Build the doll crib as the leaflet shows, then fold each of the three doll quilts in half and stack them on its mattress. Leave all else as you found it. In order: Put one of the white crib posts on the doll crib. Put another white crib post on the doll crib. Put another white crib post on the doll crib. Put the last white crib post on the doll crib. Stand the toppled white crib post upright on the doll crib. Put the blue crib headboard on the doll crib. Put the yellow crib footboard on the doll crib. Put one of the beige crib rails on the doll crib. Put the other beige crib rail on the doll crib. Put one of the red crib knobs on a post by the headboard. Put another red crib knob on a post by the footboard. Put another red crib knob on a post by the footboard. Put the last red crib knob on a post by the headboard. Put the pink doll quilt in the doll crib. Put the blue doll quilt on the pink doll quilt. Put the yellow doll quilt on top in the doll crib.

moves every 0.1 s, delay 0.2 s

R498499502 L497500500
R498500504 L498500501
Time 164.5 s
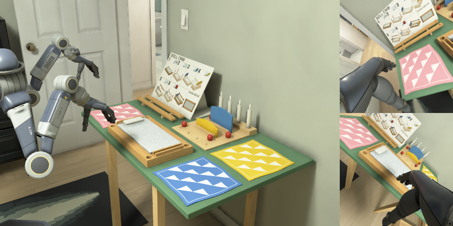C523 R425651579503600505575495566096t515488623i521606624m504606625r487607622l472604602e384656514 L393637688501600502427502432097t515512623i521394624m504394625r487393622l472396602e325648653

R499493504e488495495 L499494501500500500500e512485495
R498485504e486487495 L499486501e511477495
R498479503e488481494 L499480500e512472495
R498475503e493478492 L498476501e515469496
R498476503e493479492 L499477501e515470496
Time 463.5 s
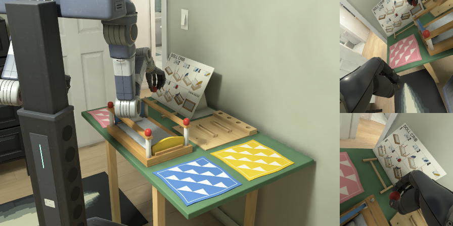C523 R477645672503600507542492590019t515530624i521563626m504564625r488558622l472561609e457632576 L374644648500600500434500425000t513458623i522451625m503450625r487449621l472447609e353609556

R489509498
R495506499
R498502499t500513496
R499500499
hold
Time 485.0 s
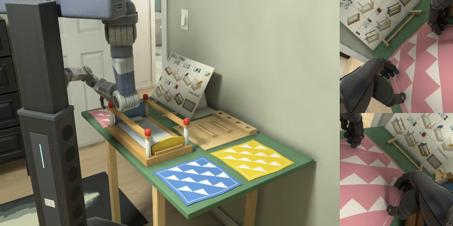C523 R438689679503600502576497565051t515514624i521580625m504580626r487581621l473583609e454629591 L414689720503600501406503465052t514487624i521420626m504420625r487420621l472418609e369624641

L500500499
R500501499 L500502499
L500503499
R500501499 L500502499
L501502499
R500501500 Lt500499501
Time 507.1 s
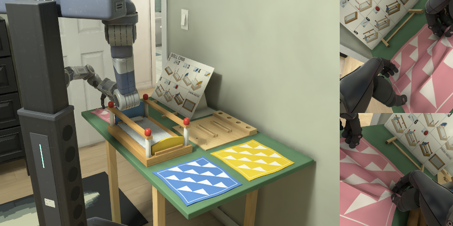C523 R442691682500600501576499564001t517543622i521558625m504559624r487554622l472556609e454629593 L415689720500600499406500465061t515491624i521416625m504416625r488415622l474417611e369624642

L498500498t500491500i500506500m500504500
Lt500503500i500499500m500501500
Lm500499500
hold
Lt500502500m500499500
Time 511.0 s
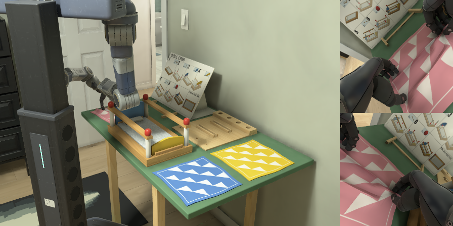C523 R442691682500600501576499565001t517543622i521558625m504559624r487554622l472556609e454629593 L414690720502600500406502465057t515490624i521420625m504417626r488420622l473418609e369624641

L502503499501500499500t500499500i500505500m500506500r500505500l500506500
L503503499i500505500m500505500r500505500l500506500
L503504499t499498500i500505500m500505500r500505500l500505500
L502503499t499498500i500505500m500505500r500505500l500505500
L502503499500501499500i500505500m500505500r500505500l500505500
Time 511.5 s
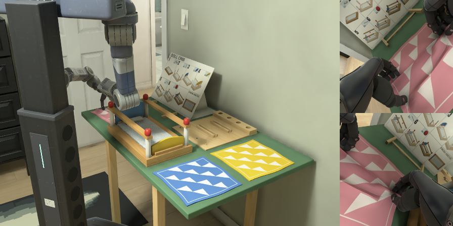C523 R442691682500600501576499565001t517543622i521558625m504559624r487554622l472556609e454629593 L415690720502600501407502465053t516494624i521427625m504426625r488428622l472427609e369624641

L503503500t500497500i500505500m500505500r500505500l500505500
Li500505500m500505500r500505500l500505500
L502503499t499496500i500506500m500505500r500505500l500505500
L503503499500500499500i500506500m500505500r500505500l500505500
L503504499i500507500m500505500r500505500l500505500
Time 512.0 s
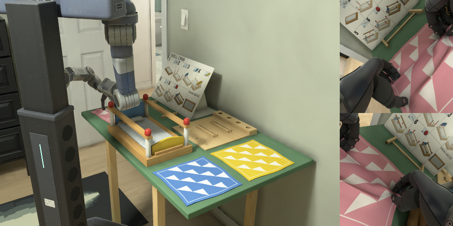C523 R442691682500600501576499565001t517543622i521558625m504559624r487554622l472556609e454629593 L416691721502600501406502465050t516497624i521434626m504432625r488436622l472435609e370623642

L502504499i500507500m500505500r500506500l500505500
L502503499i500508499m500506499r500506500l500505500
Li500508499m500506500r500506500l500505500
L501504498500500499500i500508499m500505500r500506500l501505500
L502504498i499503499m500505500r500506500l501505500
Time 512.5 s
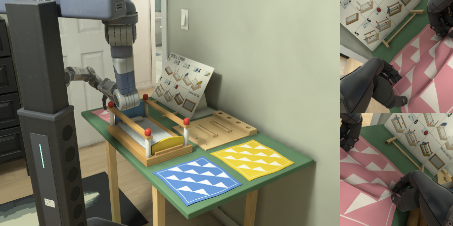C523 R442691682500600501576499565001t517543622i521558625m504559624r487554622l472556609e454629593 L418690722503600501406503465040t515496624i521442626m504441625r488444622l472444609e370623643

L502504498m500505500r500506500l500505500
L502504499m500505500
Lm500505500l500502500
L500503498m500506500
Lt500486500i500502499m500501499
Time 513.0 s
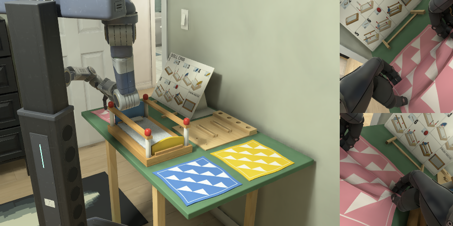C523 R442691682500600501576499565001t517543622i521558625m504558624r487554622l472556609e454629593 L418690722503600501406503465036t515497624i521445625m504448626r488453622l472451609e371622644

Lt501478499i500507498m500504498
Lt502471497i500511497m500506497
L500503498t502470496i499511497m500507498
Lt502474495i499510497m501506498
Lt501483496i499508497
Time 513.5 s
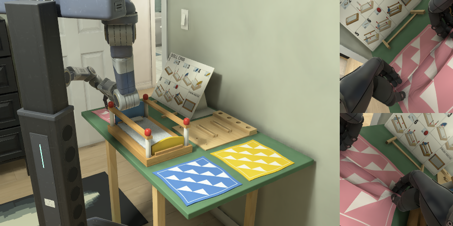C523 R441691682500600501576499565001t517543622i521559625m504558624r487554622l472556609e454629593 L418690722503600501406503465011t515479624i521454623m504454624r488453622l472451609e370622644

Lt501483496
Li500507497
Ri499490497
Lt500483495
Lt499482495i497506497
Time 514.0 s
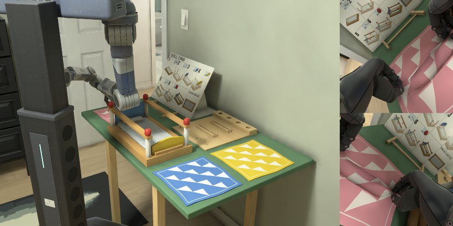C523 R442691682500600501576499565001t517543622i521558625m504558624r487554622l472556609e454629593 L419690722504600501406504465000t517471624i522457623m505455624r488453622l472451609e371622644

Rl500499500
hold
R500500498 L499500499i499507497
R500497498 L499497499
R500492499 L499492499
R500486499 L499486499
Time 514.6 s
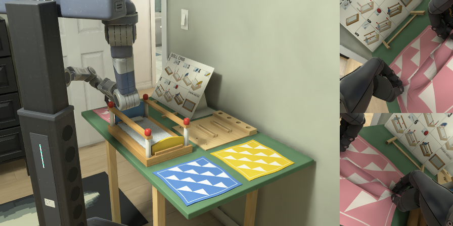C523 R441691682500600501576499565001t516542622i520558625m504558624r487554622l472556609e454629593 L419690722504600501406504465000t517470624i520457623m505455624r488453622l472451609e371623643

R501481499r500499500 L500481499
R501478499 L500478498
R501477499 L500477498
R500477499 L500477499
R500477500 L500477499
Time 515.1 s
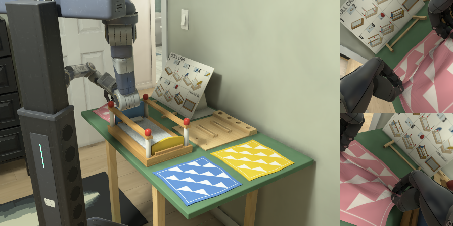C523 R441683682500600500576500565001t516542622i520558625m504558624r487553622l472555609e455629592 L418682722504600501406504465000t517470624i520456623m505456624r488453622l472451609e370624642

R500476500 L500476499
R500476499 L500476499
R500477499 L500476499
R500478499 L500478499
R500479499 L500479500
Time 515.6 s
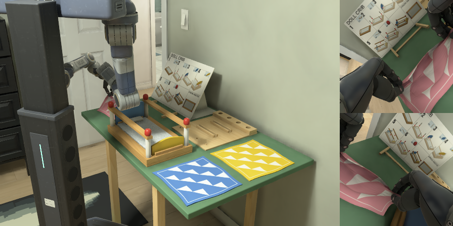C523 R442670682500600500576500565001t516542622i520558625m504558624r487553622l472555609e455629593 L418670721504600501406504465000t517470624i520456623m505456624r488453622l472451609e370624641

R500482500 L500482500
R500486500 L500486499
R500491499 L500490499
R500494499 L500493499
R500496499 L500496499
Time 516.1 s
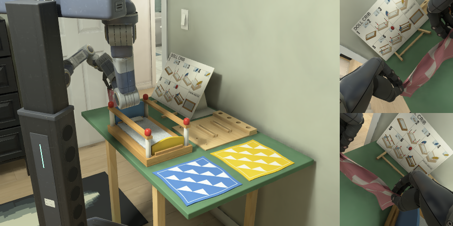C523 R442659682500600500576500565001t516542622i520558625m504558624r487553622l472555609e454628595 L418659722504600501406504465000t517470624i520456623m505456624r488453622l472451609e370623642

hold
hold
hold
hold
hold
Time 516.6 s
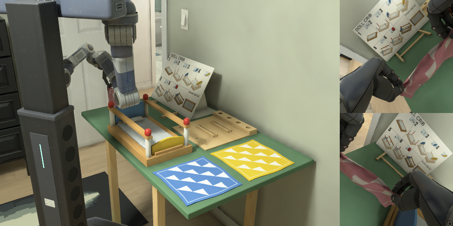C523 R442658682500600500576500565001t516542622i520558625m504558624r487553622l472555609e454628596 L418658722504600501406504465000t517470624i520456623m505456624r488453622l472451609e370623643

hold
hold
hold
hold
hold
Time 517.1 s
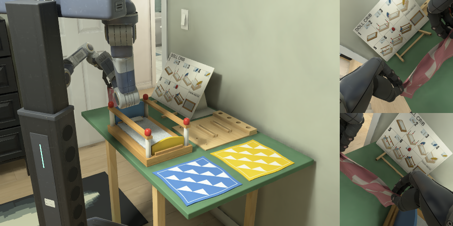C523 R442658682500600500576500565001t516542622i520558625m504558624r487553622l472555609e454628596 L418658722504600501406504465000t517470624i520456623m505456624r488453622l472451609e370623643

R500494499500499500500 L499493498
R500486499 L497486497501499499500
R499479498501498499500 L495479496501497499500
R497474497502496498500 L492474495501496499500
R495469497502494497500 L488469492501495498500
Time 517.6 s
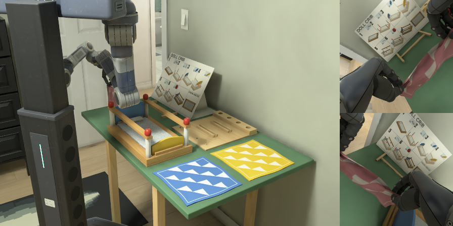C523 R442655682500600500576500565001t516542622i520558625m504558624r487553622l472555609e454627596 L418655721505600501407505464000t517470624i520456623m505456624r488453622l472451609e370623643

R493466497502493497500 L484466490502493497500
R491468496502491497500 L479468487503491497500
R488471494502489496500 L475472484503489496500
R486475493503489496500 L472475481502489496500
R484478493504489497500m500496499 L471477480502489497500
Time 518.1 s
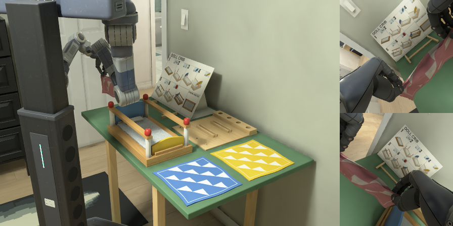C523 R439638681505600504567493574001t516542622i520558625m504558624r487553622l472555609e454626599 L410638717509599506412510454000t517470624i520456623m505456624r488453622l472451609e368625638

R482481493503488497500 L470481480503489497500
R481483492503488497500 L469484479503488497500
R480485492503488498500t500512495m500496498 L468486477503488498500
R479488492504488498500 L469488476503488498500
R479491492504488498500 L468491476503488498500
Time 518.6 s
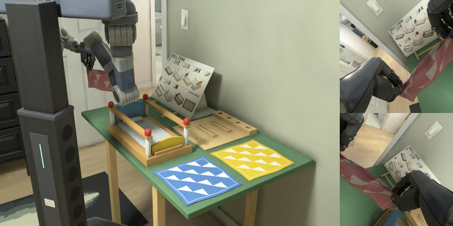C523 R429626678510599512548484586000t517542622i520558625m504558625r487553622l472555609e453626600 L393626707513598514426520436000t517470624i520456623m505456624r488453622l472451609e363630626

R479493492504488498500 L469493476504489498500
R480495493503489498500 L472495478503490498500
R483497494503491499500 L477497481502491499500
R487499495502493500500 L483499485502493500500
R491500496502495500500 L488499490502495500500
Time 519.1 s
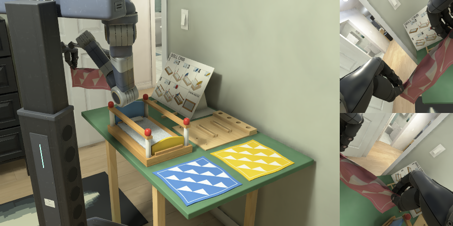C523 R417622675511597521527477593000t517542622i520558625m504557624r487553622l472555609e452626599 L376622695514596524443527423000t517470624i520456623m505456624r488453622l472451609e359632609

R496500498501497500500 L494499494
L499500498500499500500
hold
hold
hold
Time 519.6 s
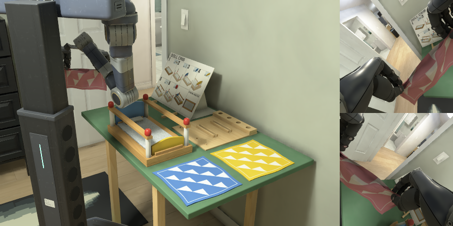C523 R413622674509597524519474595000t517542622i520558625m504557624r487553622l472555609e452627598 L370621690512595527449529419000t517470624i520456623m505456624r488453622l472451609e358631601

L500499498
hold
hold
hold
B498498496
B494494486
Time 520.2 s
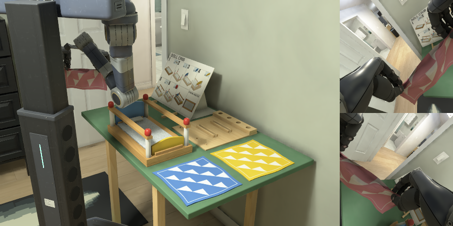C523 R413622674509597524519474595000t517542622i520558625m504557624r487553622l472555609e452627598 L370621690512596527449529419000t517470624i520456623m505456624r488453622l472451609e358631601

B488488472
R502498496 B483483460
B478479450
B474476441
B471473433
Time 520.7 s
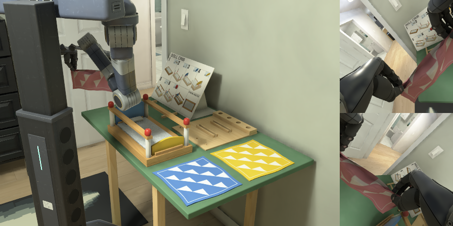C523 R423622667511597523526474593000t517542622i520558625m504557624r487553622l472555609e457627587 L382622687514596526443529423000t517470624i520456623m505456624r488453622l472451609e363631598

B469471429
B467470427
B467471427
B469472429
B471474434
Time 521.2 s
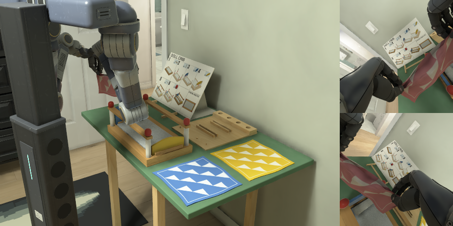C523 R454622635517597520549474583000t516542622i520558625m504557624r487553622l472555609e465627551 L419622666520596521425529440000t517470624i520456623m505456624r488453622l472451609e378631585

B474476442
B479479451
B484484461
B489489473
B494494486
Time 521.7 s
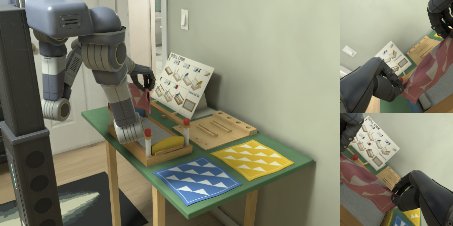C523 R473621600521597516568474569000t516542622i520558625m504557624r487553622l472555609e465627515 L447621637525596516413529460000t517470624i520456623m505456624r488453622l472451609e388631570

hold
hold
hold
hold
hold
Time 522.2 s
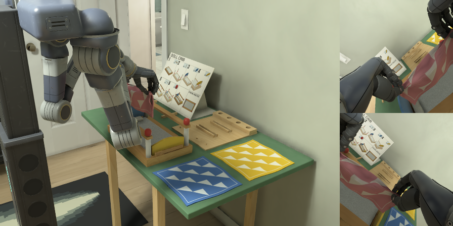C523 R477621592522597514571474565000t516542622i520558625m504557624r487553622l472555609e463627508 L452621631526596515411529465000t517470624i520456623m505456624r488453622l472451609e389631567

hold
hold
hold
hold
hold
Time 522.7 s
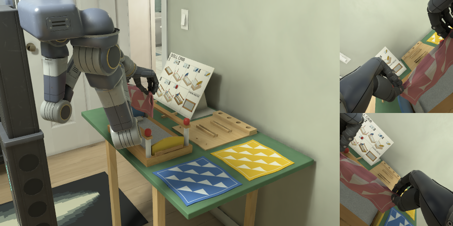C523 R477621592522597514571474565000t516542622i520558625m504557624r487553622l472555609e463627508 L452621631526596515411529465000t517470624i520456623m505456624r488453622l472451609e389631567

hold
hold
hold
hold
hold
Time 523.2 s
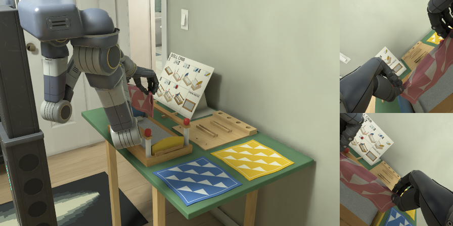C523 R477621592522597514571474565000t516542622i520558625m504557624r487553622l472555609e463627508 L452621631526596515411529465000t517470624i520456623m505456624r488453622l472451609e389631567

hold
hold
R500503498 L500502499
R499506498500500501500 L499506498500500501500
R499510498 L499510497
R499513498499500501500 L499513498499500501500
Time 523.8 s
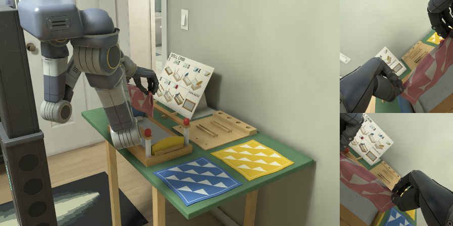C523 R477622592522597514571474565000t516542622i520558625m504557624r487553622l472555609e463627508 L452622632526596515411529465000t517470624i520456623m505456624r488453622l472451609e389631566

R499516497499500501500 L499517498499500501500
R499519497499500501500 L499519498499500501500
R499520498499500501500 L499520497499500501500
R499520498 L499520497500500501500
R500520498500500501500 L499520498500500501500
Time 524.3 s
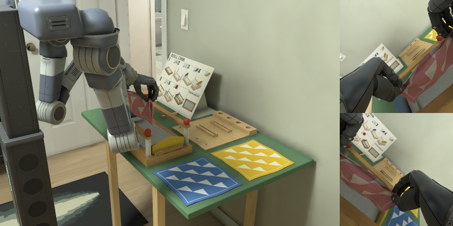C523 R476630592520597513572477566000t516542622i520558625m504557624r487553622l472555609e461629503 L452630631523596513411526464000t517470624i520456623m505456624r488453622l472451609e384630562

R500520498500500501500 L500519499500500501500
R500520498500500501500 L500520499
R500520499 L500520498
R501520499 L500520498
R501520499 L501520499
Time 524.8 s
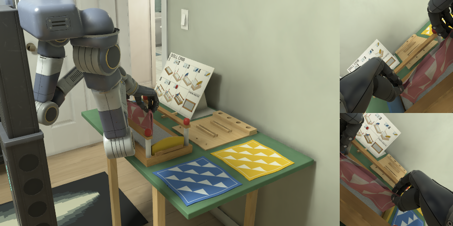C523 R476642591518598512572479566000t516542622i520558625m504557624r487553622l472555609e459630497 L452642630521597512410525464000t517470624i520456623m505456624r488453622l472451609e379628557

R502520500 L502519500
R504519501 L504519501
R507518503 L507518504
R509516505501500499500 L509515506
R511513507 L511513506501500499500
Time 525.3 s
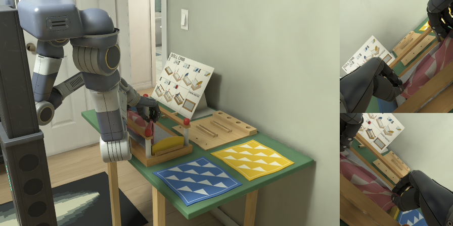C523 R478653592518598512572479566000t516542622i520558625m504557624r487553622l472555609e457631493 L453653631521597512410525464000t517470624i520456623m505456624r488453622l472451609e376627555

R513512507501500498500 L513511507502500498500
R514511508502500498500 L514510508502500497500
R514510508502500498500 L513510509
R513511508502500497500 L513511508501500498500
R512513507 L512513507502500497500
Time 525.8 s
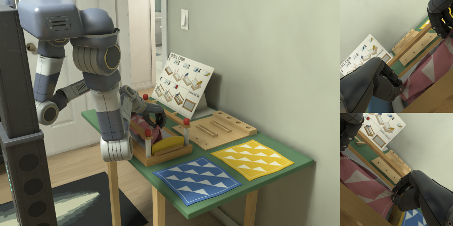C523 R484661596520597513572476566000t516542622i520558625m504557624r487553622l472555609e458631493 L460661635524596514411528465000t517470624i520456623m505456624r488453622l472451609e379629559

R512514507501500498500 L511514507502500497500
R512513507502500497500 L511514507502500498500
R511514506502500497500 L512514507502500498500
R510514506502500497500 L511514506502500497500
R509513505502500498500 L509512505502499497500
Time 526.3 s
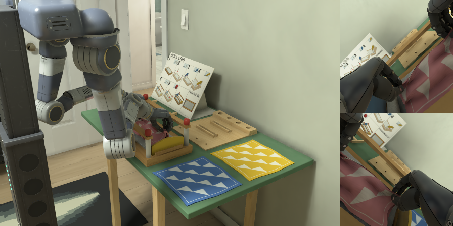C523 R492669601524596516570471565000t516542622i520558625m504557624r487553622l472555609e460630496 L467669640528595516412532465000t517470624i520456623m505456624r488453622l472451609e383630563

R507511504502500498500 L507510504502499498500
R506507503 L506508503501500498500
R503505502501500499500 L504506502
hold
R500500499
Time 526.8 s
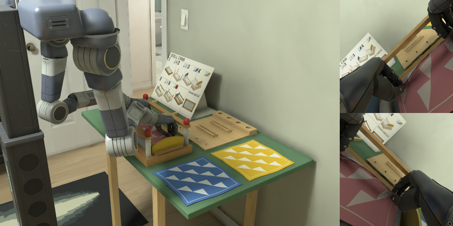C523 R497676604528594519569467564000t516543622i520558625m503557624r487553622l472555609e461630499 L472675643532593519414537466000t517470624i520456623m505456624r488453622l472451609e386631566

L499500499501500500500
hold
hold
R500499499500500499500 L499499499
R500498499t500506498i500494498m501499499r500503500l500503500 L499498499500500499500t500488496i500502499m499498499r499496500l499496500
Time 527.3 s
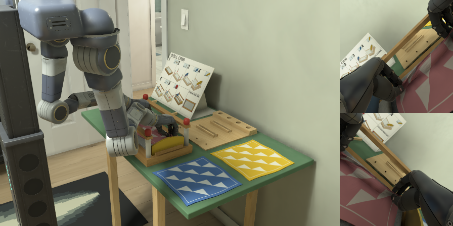C523 R497676604529594519569466564000t516543622i520558625m503558624r487553622l472555609e461630499 L473676643532593520414537466000t517469624i520456623m505455624r488453622l472451609e387631566

R499498499501500499500t499495501i501501499m501504500r500509500l499507500 L499498499t499495499i501487503m499488501r499489500l499492500
R499497499t499487502i501507500m500507500l501508500 L499497499501500499500t498501501i501482502m499484501r500486500l500486500
R498497499501500499500t499485503i500508501m500507501r500509500l501508500 Lt498504502i500482501m500485501r501491499l500488500
R499497498t499490502i500506501l501506500 L500497498501500499500t499505501i500490499r501492500l500491500
R499497498501500499500l500504500 L499497498501500498500i500496500r500495500l501495500
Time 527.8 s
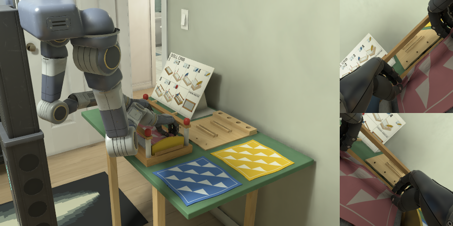C523 R497676604530593520569465564008t515538623i521560624m504561624r487560622l472562609e461630498 L473675643533592520414538466007t516466623i521445626m504444625r487443622l471443609e386631565

R499497499 L499497499m500499500
hold
Li500501500
hold
hold
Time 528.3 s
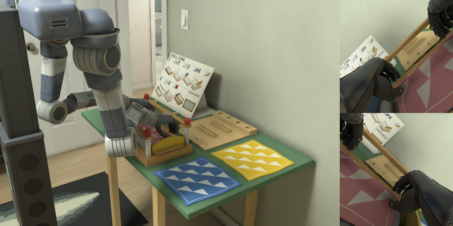C523 R497674604531593521568463563023t515528625i521566625m504566625r487566622l473568609e461630498 L473674643535591521415540467021t515471624i521435626m504436625r488435622l473433609e385631565

R499496499500500499500 L499496498501500499500
R499492498501500498500 L498492498
R498489497501500498500 L498488498501500498500
R498486497501500498500 L498485498501500498500
R497481498 L497482497
R497478498500500501500 L497479497500500501500
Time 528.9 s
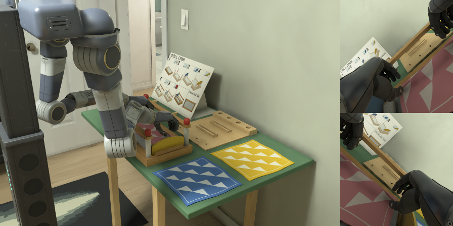C523 R497671604533592522567461563023t515528625i521566625m504566625r487566622l473568609e460630497 L472671643537590522416543467021t515471624i521436626m504436625r488435622l473433609e384630564

R497478498499500502500 L498477498499500502500
R498478497498500503500 L498477498498500503500
R498477498497500504500 L498477497497500504500
R498477498497500505500 L498477497497500504500
R498477497497500506500 L498477496497501505500
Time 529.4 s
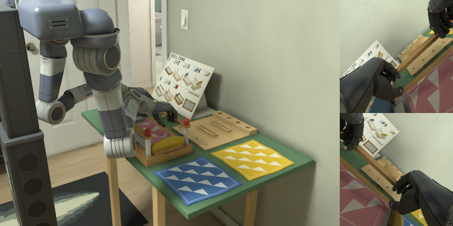C523 R495659603530593520568464563023t515528625i521566625m504566625r487566622l473568609e460630497 L471659642534592520414539466021t515471624i521436626m504436625r488435622l473433609e384630563

R498478495496500506500 L498478495496501507500
R498481494495500506500 L498481495496500507500
R499484495495500506500 L499484495496500506500
R499488496497500506500 L499488496496500505500
R499491497498500504500 L499491497497500504500
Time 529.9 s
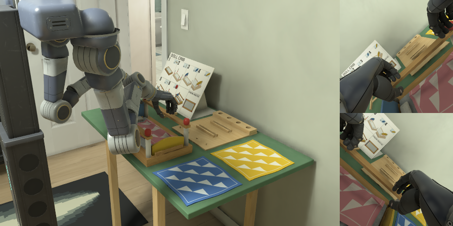C523 R494648601520597513572477566023t515528625i521566625m504566625r487566622l473568609e462629501 L469648640524596514411527464021t515471624i521436626m504436625r488435622l473433609e389631568

R499495497498500502500 L499495498
L500498498500500501500
hold
hold
R504500494t500497500i500503500m500503500r500504500l500504500 L503499494t500504500i500496500m500496500r500496500l500496500
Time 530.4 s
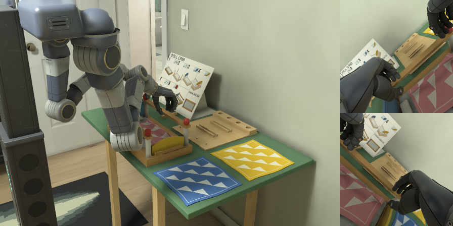C523 R493645600514599509573483567023t515528625i521566625m504566625r487566622l473568609e464628504 L469645639518598510409521464021t515471624i521436626m504436625r488435622l473433609e392632571

R508500487t500488500i500512500m500512500r500512500l500512500 L507499487500500501500t500512500i500487500m500487500r500488500l500487500
R511499479500501501500t500485500i500514500m500514500r500512500l500512500 L511499479499500501500t500515500i500484500m500484500r500485500l500487500
R514499473499501502500i500511500r500511500l500509500 L514499473499500502500t500512500m500489500r500488500l500490500
R518500467499500502500l500505500 L518499468499500502500l500494500
R521500463499500502500 L521499464499500502500l500497500
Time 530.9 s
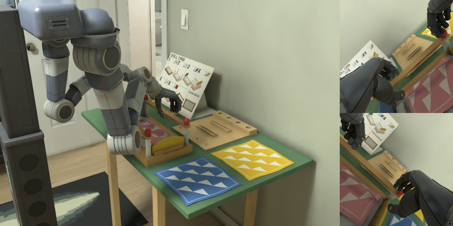C523 R497645593514599509573484566047t514516625i521578626m504578625r487577622l473580609e463629500 L473645632517598509409519463047t515483624i521422626m504422626r487422622l473421609e391632570

R521500461499500502500 L522499462499501503500
R521500461499500502500 L522500462498501503500
R522500461498501502500 L522500462498500502500
R522500462498501502500 L522500462498500502500
R521500462499500502500 L522499462499501502500
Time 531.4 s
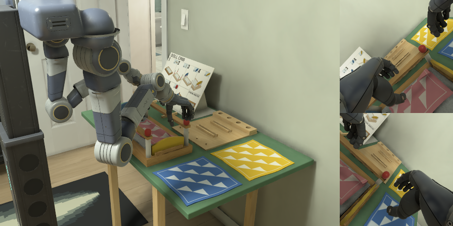C523 R509645573509599507574488566053t514513625i521581626m504581625r487581622l473583609e456631488 L484645612512599507408513463054t515487624i521419626m504419625r487419622l472417609e390632572

R521499462499500502500 L521499462499501503500
R521500461498500502500 L521499462498500503500
R521500461498501502500 L522499462498500502500
R521500462499501502500 L522499463498501502500
R522500462499500502500 L522499463498501502500
